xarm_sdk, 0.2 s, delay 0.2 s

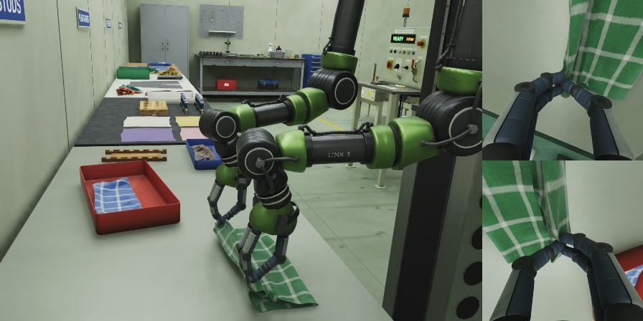R 432 -111 880, 24 2 -97, 97 9 24, 0, tips 0 -7 144, 12 5 145, -12 3 146. L 419 158 887, 27 1 -96, -96 -5 -27, 0, tips 0 7 146, 12 -5 146, -12 -4 147. Base. Camera 618 836 1316, -22 -93 -29, -97 22 4
right.set_servo_cartesian([432.5, -110.7, 880.1, 166.1, 0.2, 95.1])
right.set_gripper_position(0)
right.move_thumb(0.0, -6.8, 144.5)
right.move_index(11.5, 5.4, 144.8)
right.move_middle(-11.5, 3.0, 145.8)
left.set_servo_cartesian([419.3, 157.6, 886.7, -164.2, -0.1, -86.8])
left.set_gripper_position(0)
left.move_thumb(0.0, 6.7, 145.8)
left.move_index(11.5, -4.8, 146.1)
left.move_middle(-11.5, -4.5, 146.6)
base.move(0.0, 0.0, 0.0)

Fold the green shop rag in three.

right.set_servo_cartesian([429.5, -111.3, 880.3, 166.2, 0.2, 95.1])
right.move_thumb(0.0, 13.6, 133.3)
right.move_index(11.5, -7.3, 138.6)
right.move_middle(-11.5, -12.4, 137.8)
left.set_servo_cartesian([414.8, 157.8, 886.0, -164.0, 0.0, -86.9])
left.set_gripper_position(4)
left.move_thumb(0.0, -17.0, 132.1)
left.move_index(11.5, 11.9, 137.5)
left.move_middle(-11.5, 12.9, 137.5)
base.move(0.0, -0.1, 0.0)
